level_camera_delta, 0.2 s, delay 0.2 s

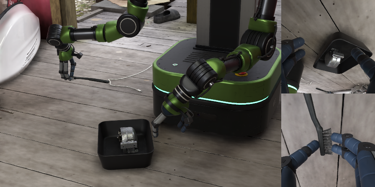R -362 829 2009, 0 100 1, -36 1 -93, 19, tips 0 -24 144, 12 13 146, -12 12 146. L 70 759 1349, -16 94 29, -89 -1 -45, 82, tips 0 50 145, 12 -49 147, -12 -49 147. Camera 939, -1 42 91, 100 3 0

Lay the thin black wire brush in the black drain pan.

R543463410500460500485t500522491i500483492m500483492 L500500500500500500501i500500500m500500499
